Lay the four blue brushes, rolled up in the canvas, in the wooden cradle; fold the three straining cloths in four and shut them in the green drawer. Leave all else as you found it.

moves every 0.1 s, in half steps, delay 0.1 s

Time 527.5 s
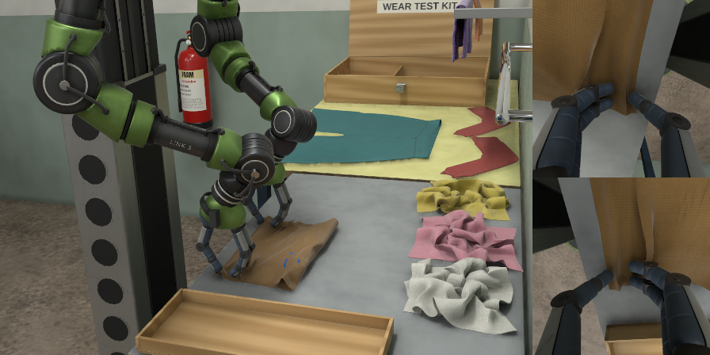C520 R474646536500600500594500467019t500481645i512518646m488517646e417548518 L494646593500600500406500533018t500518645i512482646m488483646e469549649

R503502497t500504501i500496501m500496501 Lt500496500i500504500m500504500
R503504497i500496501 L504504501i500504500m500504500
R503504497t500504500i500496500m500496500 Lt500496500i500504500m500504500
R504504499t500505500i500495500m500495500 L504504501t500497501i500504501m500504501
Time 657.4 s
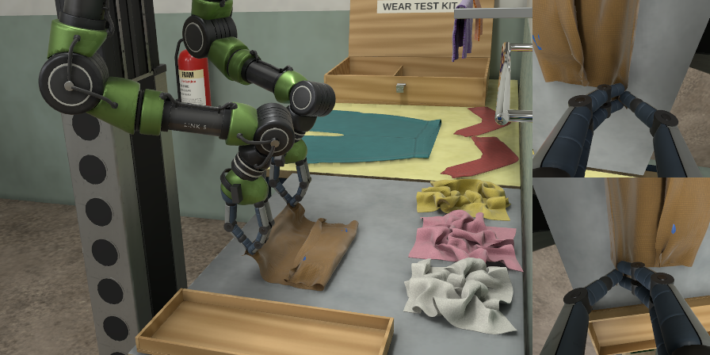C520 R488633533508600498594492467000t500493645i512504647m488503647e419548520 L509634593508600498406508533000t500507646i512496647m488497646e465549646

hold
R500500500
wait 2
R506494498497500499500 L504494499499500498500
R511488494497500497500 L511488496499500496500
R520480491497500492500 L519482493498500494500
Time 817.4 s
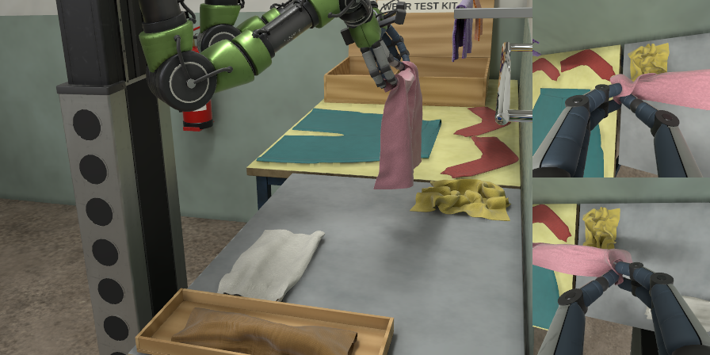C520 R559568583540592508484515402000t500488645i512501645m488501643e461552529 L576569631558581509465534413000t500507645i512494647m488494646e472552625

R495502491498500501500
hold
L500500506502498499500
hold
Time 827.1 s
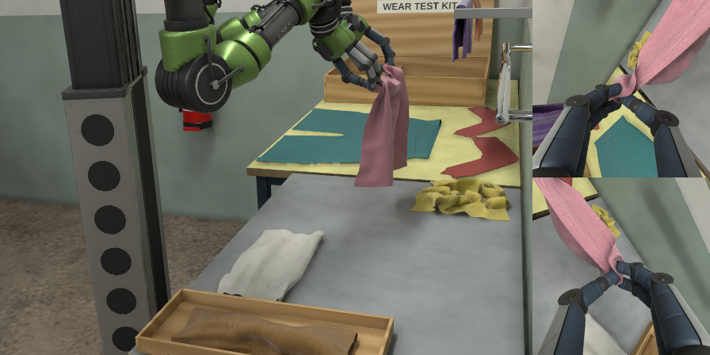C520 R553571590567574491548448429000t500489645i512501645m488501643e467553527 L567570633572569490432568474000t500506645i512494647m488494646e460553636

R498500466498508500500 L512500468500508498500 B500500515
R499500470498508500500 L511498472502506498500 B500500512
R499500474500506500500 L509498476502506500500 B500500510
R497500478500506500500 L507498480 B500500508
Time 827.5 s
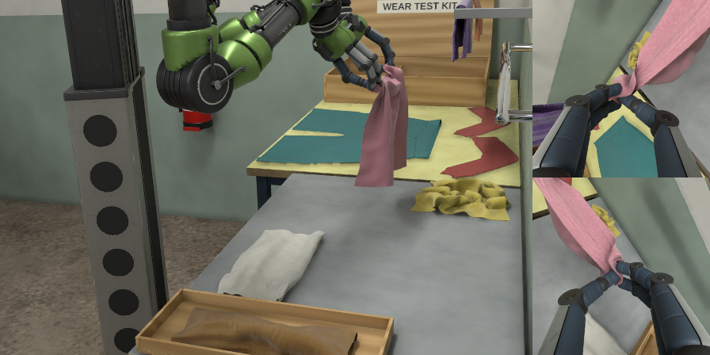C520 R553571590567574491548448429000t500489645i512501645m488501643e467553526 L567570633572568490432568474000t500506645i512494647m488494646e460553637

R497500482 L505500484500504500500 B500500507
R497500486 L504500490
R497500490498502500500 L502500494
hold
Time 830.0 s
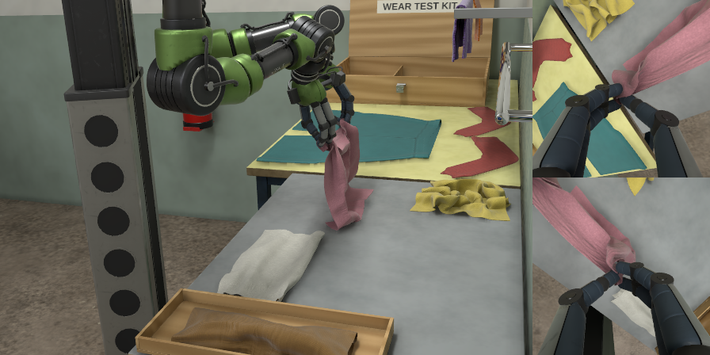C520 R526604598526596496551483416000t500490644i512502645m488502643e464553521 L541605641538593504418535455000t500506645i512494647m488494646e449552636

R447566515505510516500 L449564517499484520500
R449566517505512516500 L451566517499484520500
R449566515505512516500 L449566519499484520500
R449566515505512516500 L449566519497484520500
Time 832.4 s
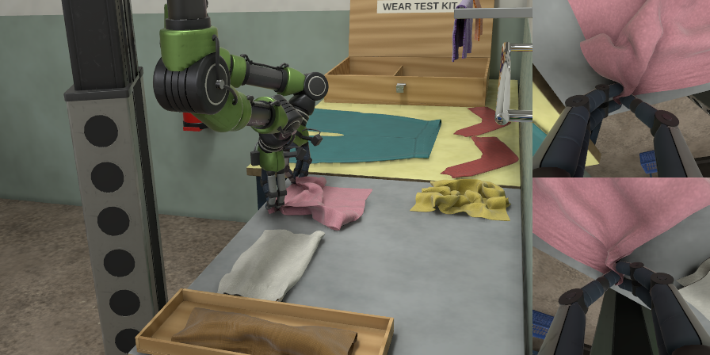C520 R498644608500600500535500406000t500490644i512502645m488502643e467553522 L513643651501600503430503429000t500506645i512494647m488494646e451552633

hold
R498498500
R490498501 L492498502500498500500
R482496505 L484496505500496500500
R471494508 L471496510500492500500
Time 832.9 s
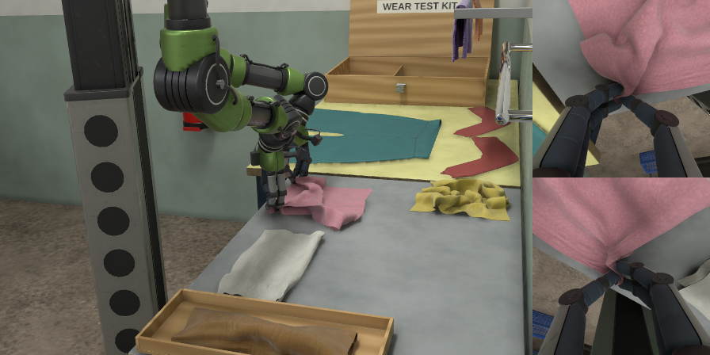C520 R497644608500600500535500406000t500490644i512502645m488502643e467553522 L513643651501600503430503428000t500506645i512494647m488494646e451552633

R463492512502500500500 L463494514500490500500
R457492514 L459494518500488500500
R453492515 L457494518500488498500
R453494515 L455494520500486500500
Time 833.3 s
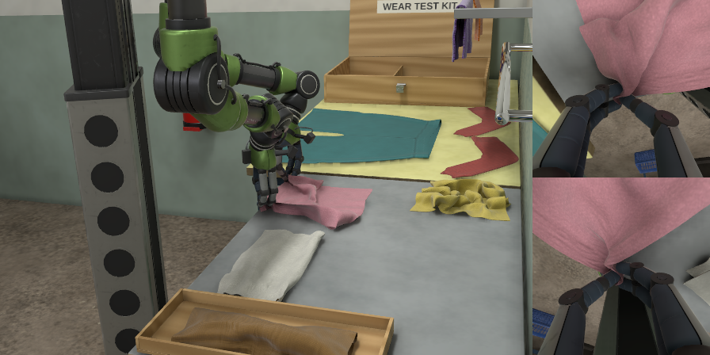C520 R492642610500600500535500406000t500490644i512502645m488502643e467553521 L507643654501600503434503425000t500506645i512494647m488494646e448552631

R453496515 L455496518502486500500
R457498514 L459496518502486500500
R461500512 L463498514502488500500
R469500508 L471500512500490500500
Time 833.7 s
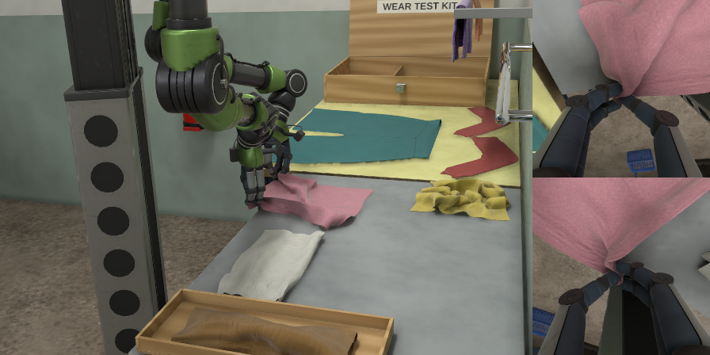C520 R485642613500600500535500406000t500490644i512502645m488502643e467553520 L500642657501600503440503420000t500506645i512494647m488494646e445551626

R478500507 L477500509
R486500503 L486500505500496500500
hold
hold
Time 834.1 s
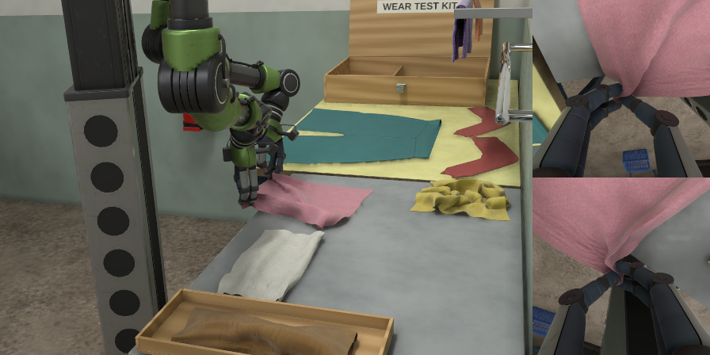C520 R481642614500600500535500406000t500490644i512502645m488502643e468553520 L497642658501600503443503418000t500506645i512494647m488494646e444550623

hold
R504498496500502500500 L506498498500498500500
R512498495500504500500 L512498495500496500500
R523498491500508500500 L523496491500494500500
R531498488500512500500 L529496488500494500500
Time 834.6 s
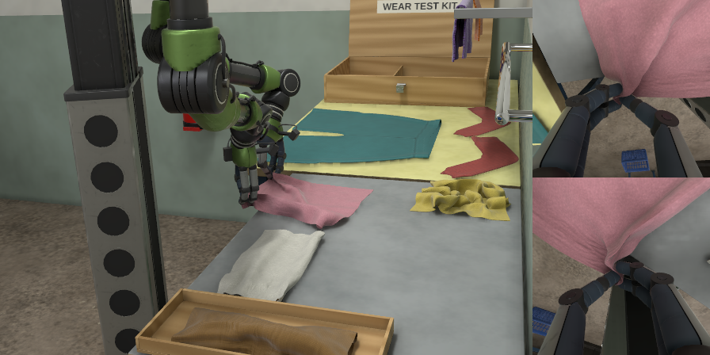C520 R482642613500600501534501406000t500490644i512502645m488502643e468553520 L498642658501600503444503417000t500506645i512494647m488494646e444550624

R535498486498514500500 L535498486500492498500
R537500486498516500500 L535500484500492498500
R537502488498516500500 L535502484500492500500
R537504488500516498500 L535504486498494500500
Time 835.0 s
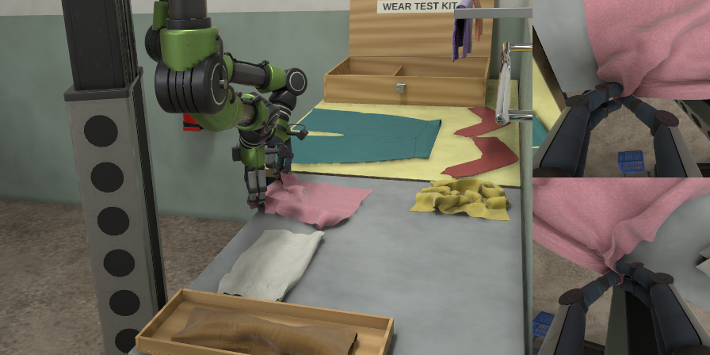C520 R488642612500600500527500404000t500490644i512502645m488502643e467553519 L503642656501600504448504415000t500506645i512494647m488494646e445551626

R533506488500516498500 L533506488498494500500
R529508488500514498500 L529508490
R523508489500512500500 L523506491498496500500
R518506493500508500500 L518504493
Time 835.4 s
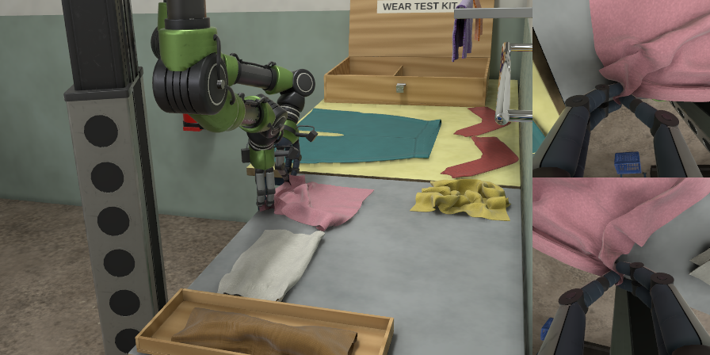C520 R493643610500600500518500402000t500490644i512502645m488502643e467553519 L509643654501600503450503413000t500506645i512494647m488494646e448551629

L510502495498498500500
R504500498500502498500
hold
hold
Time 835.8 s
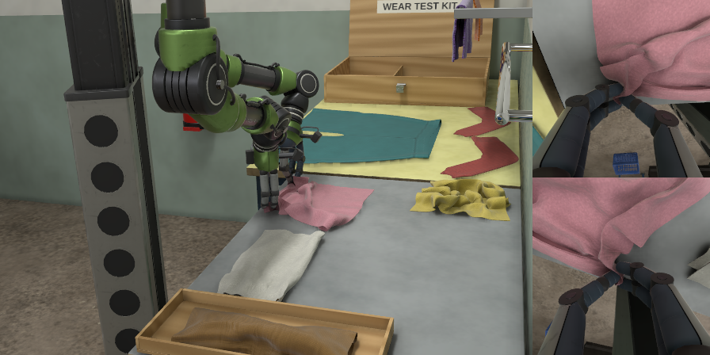C520 R495643609500600500516500401000t500490644i512502645m488502643e466553520 L510643653501600502451502413000t500506645i512494647m488494646e449552630

hold
R498500498t500519490 L500500502t500479488
R498500496t500510494i500495496m500501499 Lt500489493i500508495m500506496
R498500494t500493500i500514501m500516503 L500500504t500509499i500490499m500489500
R498500494t500480501i500521501m500525503 L502498504t500523501i500478500m500481501
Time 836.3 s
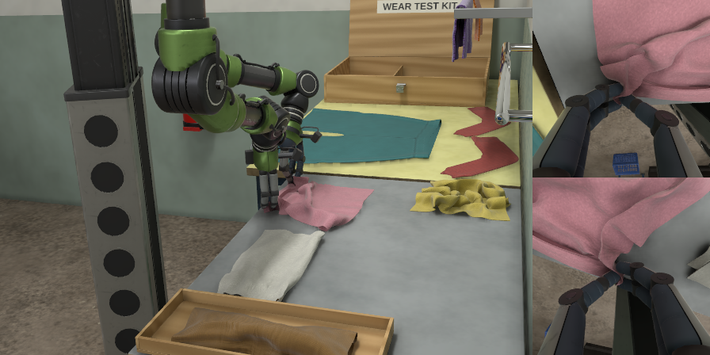C520 R495643609501600500516500401000t500490644i512502645m488502643e466553519 L511644653501600502451502413000t500506645i512494646m488494646e450552631

R496500492t500477502i500527501m500524502 L502498506t500525502i500476501m500478501
R496500492t500485501i500519501m500516501 L502500506t500518501i500483501m500483501
R496500492i500510500 L502500508t500507500i500493500m500491500
R496500492t500499500i500503500m500502500 L502500508
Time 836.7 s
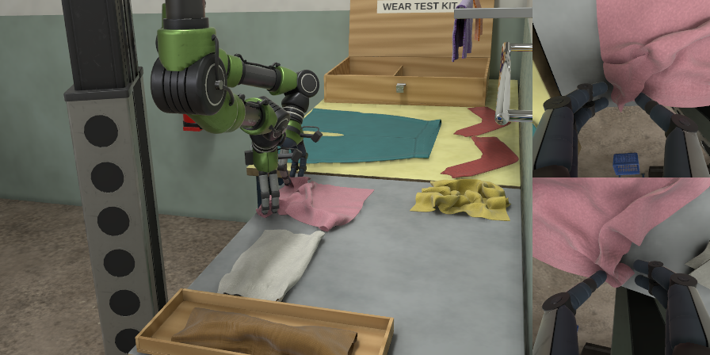C520 R495644608501600500516500401040t500470645i512527646m488528646e466553518 L511643654501600502451502413040t500529646i512471647m488473647e450552631

R496500492 L502500508m500499500
R494500492 L502500506
R494500492 L502500506
R496500492 L500500506
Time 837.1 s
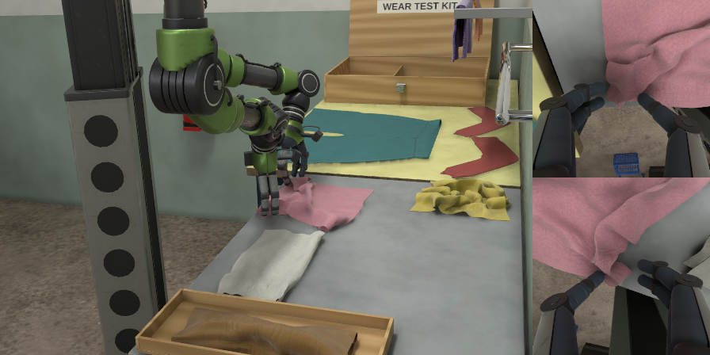C520 R494644607501600500516500401044t500469645i512530646m488530646e465552517 L511644655501600502451502413044t500531645i512470647m488470647e451552631

L500500504
hold
hold
hold
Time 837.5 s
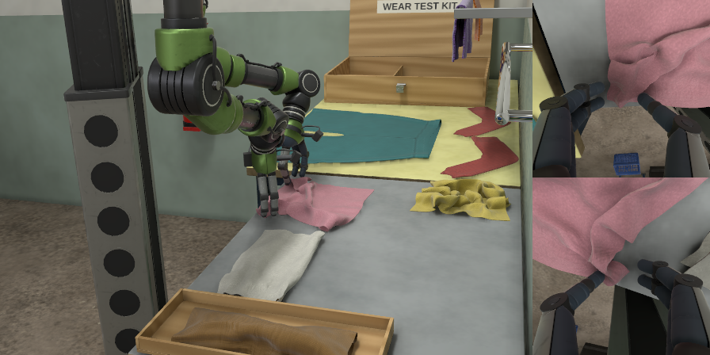C520 R494644606501600500516500401044t500469645i512530646m488530646e465552516 L512644656501600502451502413044t500531645i512470647m488470647e452552631

R500484498500504500500 L500484500502498500500
R504468496500508502500 L500470498502496498500
R518452495500516502500 L496456492504494498500
R535446492500522502500 L493452484504494498500
R555458489500524500500 L491462481504494498500
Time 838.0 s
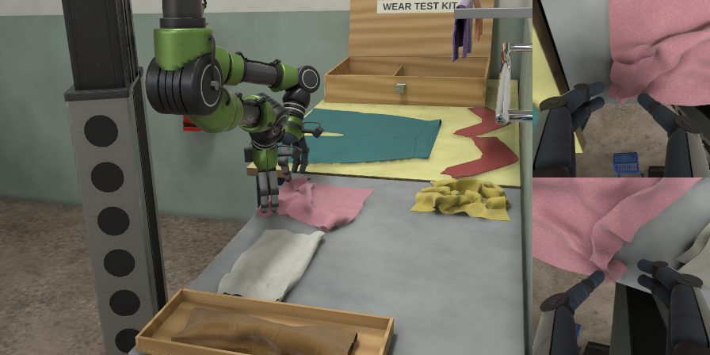C520 R495640606500600500512500401044t500469645i512530646m488530646e464552515 L512640656501600503453503412044t500531645i512470647m488470647e450552630

R571474486500524500500 L489474481502494500500
R581488486500524500500 L487486481500494500500
R585492487500524500500 L487492481498494500500
R587494487500526498500 L485496479498494500500
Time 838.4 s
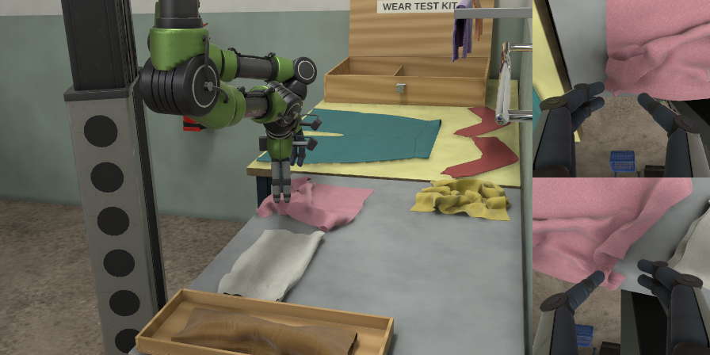C520 R505635604499600500499500400044t500469645i512530646m488530646e463552516 L510635653501600505456505410044t500531645i512470647m488470647e446551628

R587494487500526498500 L485496479498494500500
R587496487498526498500 L483498477498494500500
R585498489498524500500 L483498475
R586500497500522500500 L478500463498494500500
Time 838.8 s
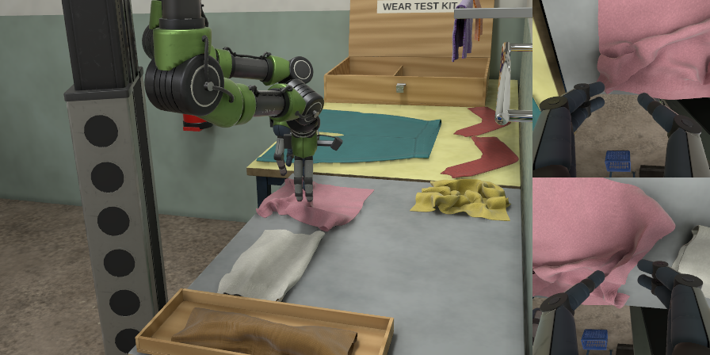C520 R519634602499600500485500401044t500469645i512530646m488530646e464553520 L508635650501600504459504409044t500531645i512470647m488470647e442550627

R586504503500520500500 L475500449
R585506513500516498500 L467504436496494502500
R583510517500516498500 L466506428
R575514518500514498500 L466510432494496502500
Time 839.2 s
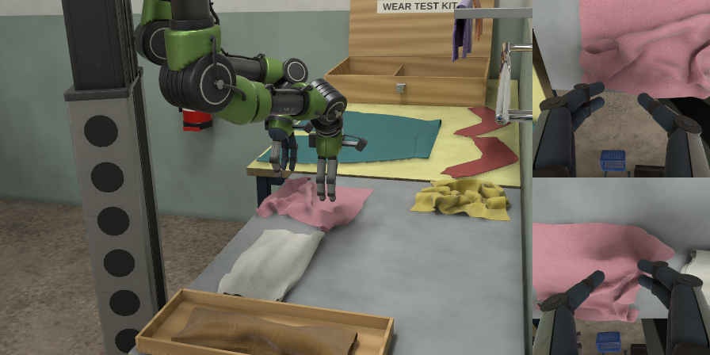C520 R532634602499600500474500404044t500469645i512530646m488530646e469553527 L505635643501600503461503408044t500531645i512470647m488470647e437549627

R563518518500512498500 L469514438496496500500
R543520512 L476518455496496500500
R524522509 L484520469
L491516483
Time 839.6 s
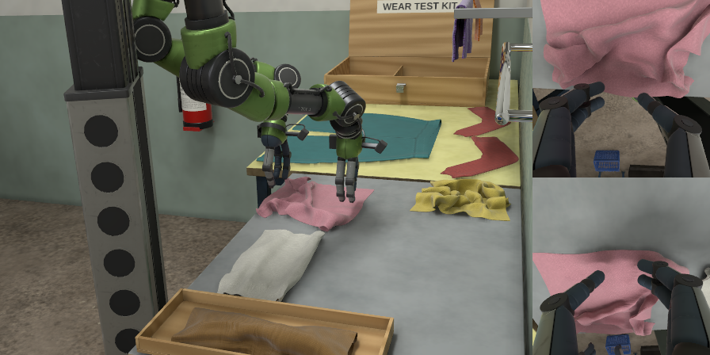C520 R543637605500600500467500406044t500469645i512530646m488530646e477553534 L500637633500600501463501407044t500531645i512470647m488470647e430547629

R502510502
R498502500500500500500
R498500498
hold
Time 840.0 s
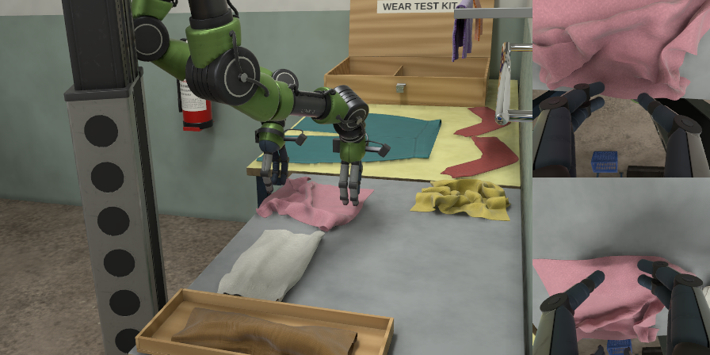C520 R545639606500600500467500406044t500469645i512530646m488530646e479552535 L499639631500600500464500407044t500531645i512470647m488470647e429546630

hold
R496504500500502500500 L498504500500502500500
R494510500 L498510502500504500500
R492518500500506500500 L498518504500506500500
R492522500500506498500 L500524504500506500500
R492524500 L500526502
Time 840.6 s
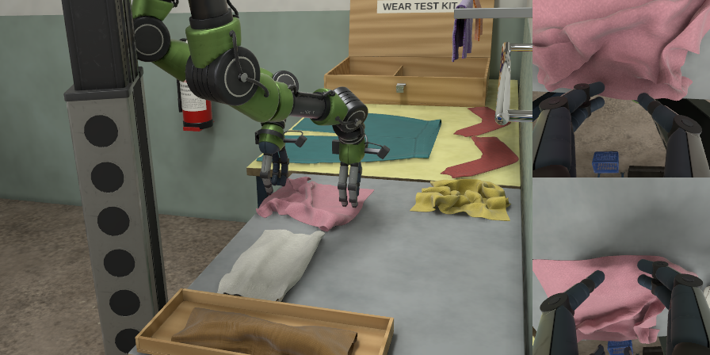C520 R544641606500600500466500406044t500469645i512530646m488530646e479552536 L499640631500600500462500407044t500531645i512470647m488470647e430547630

R494522500 L500524502
R496520500 L498520500500502500500
R498514500 L498514500
hold
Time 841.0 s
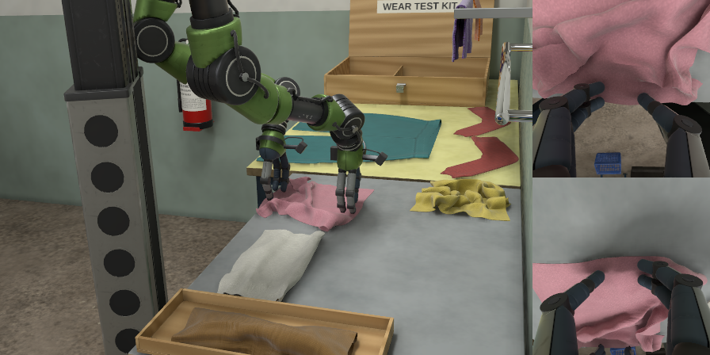C520 R543644606500600500464500407044t500469645i512530646m488530646e479552536 L499644632500600500460500408044t500531645i512470647m488470647e433548630

hold
hold
hold
R498502498 L498502500
R500504498 L498504500
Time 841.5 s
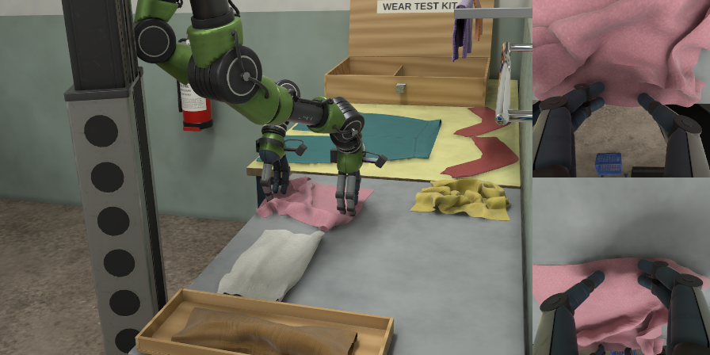C520 R543646606500600500464500407044t500469645i512530646m488530646e480552537 L499645632500600500460500408044t500531645i512470647m488470647e433548631

R500508498 L498508500
R500508500 L500508498
R498510500 L500508498
hold
